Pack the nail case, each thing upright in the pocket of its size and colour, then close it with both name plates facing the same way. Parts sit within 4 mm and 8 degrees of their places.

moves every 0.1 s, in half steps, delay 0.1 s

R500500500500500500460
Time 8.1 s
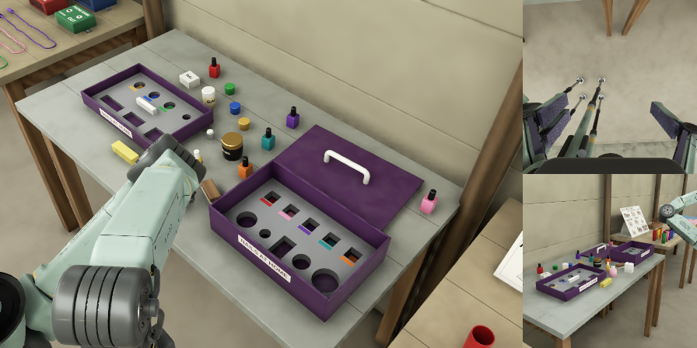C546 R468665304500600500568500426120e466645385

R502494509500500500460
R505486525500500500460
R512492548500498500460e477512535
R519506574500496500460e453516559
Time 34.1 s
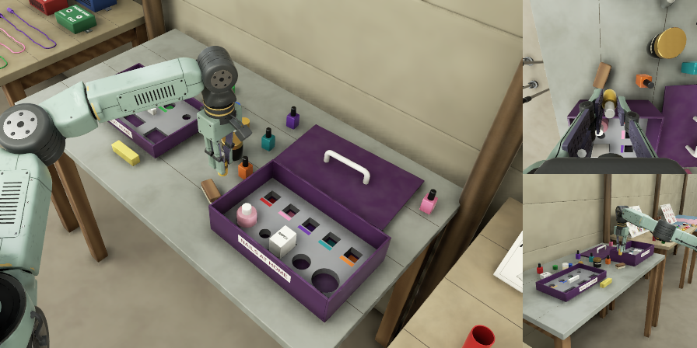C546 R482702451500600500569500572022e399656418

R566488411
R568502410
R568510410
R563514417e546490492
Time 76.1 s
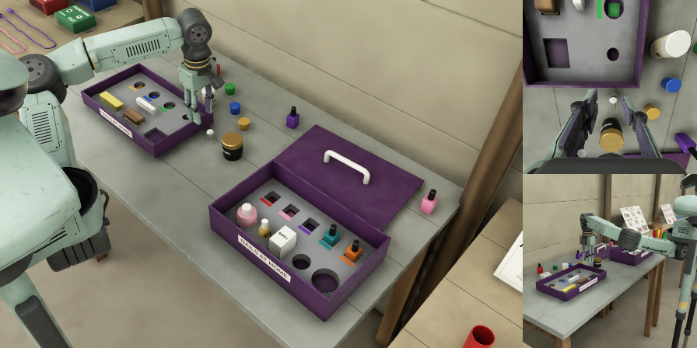C546 R465713509499600500569500573040e385662468

R509502495
hold
hold
R500520503
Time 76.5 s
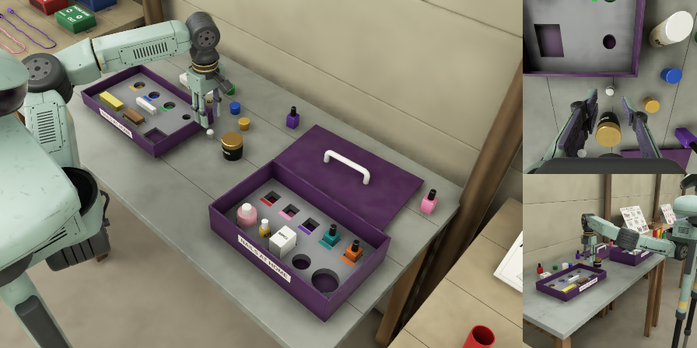C546 R468714507499600500569500573040e387662469

R498540501500500500491
R500552500
R500550500
R500540500
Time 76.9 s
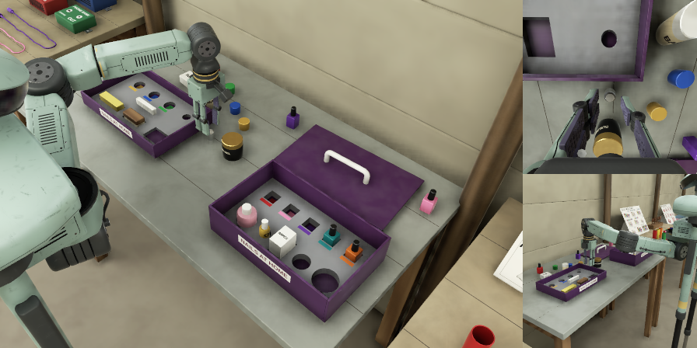C546 R468724508499600500569500573031e386667470

R500528500
R500514500
R500504500
hold
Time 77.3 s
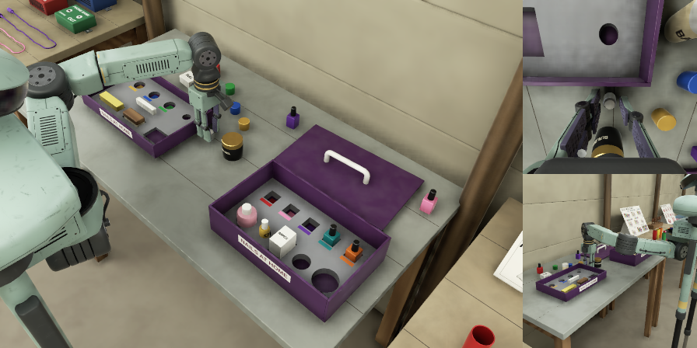C546 R468727508499600500569500573031e386669470

R500500500500500500485
hold
hold
hold
hold
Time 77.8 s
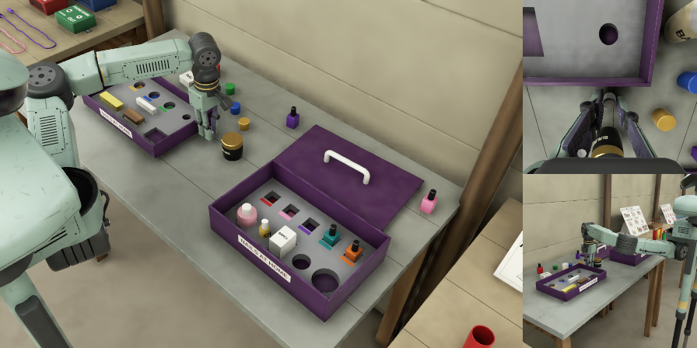C546 R468727508499600500569500573020e386669470

hold
R500500500500500500495
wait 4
R500478500
R500454500
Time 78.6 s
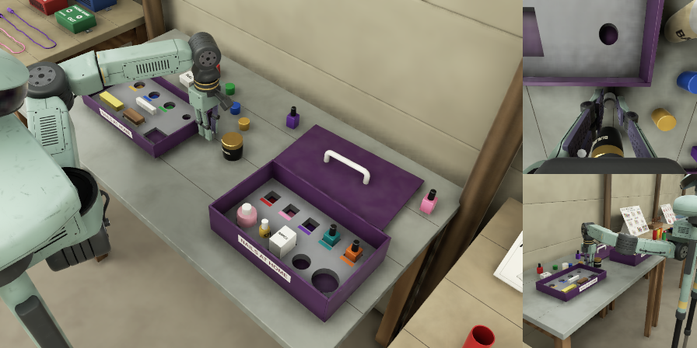C546 R468727508499600500569500573020e386669470

R498430501
R492422507
R479436518
R463462534
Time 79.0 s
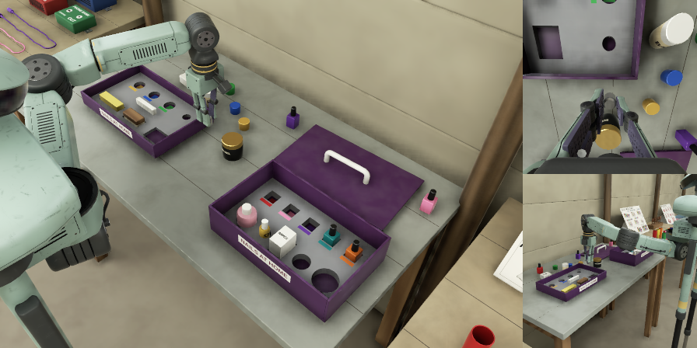C546 R467713508500600500569500573020e387663469

R444496551
R436520560
R441536554500500500500
R454542542
